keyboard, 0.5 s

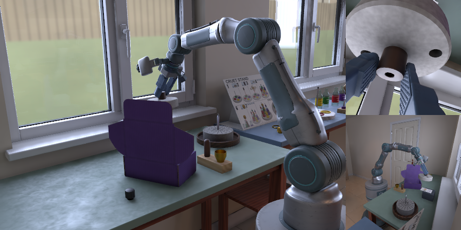R -72 247 1395, -41 84 36, -68 -2 -73, 33. Base. Camera 516, -1 24 97, 100 3 0

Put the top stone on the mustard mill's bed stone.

> d107 f8 w46 i1 j1 x12
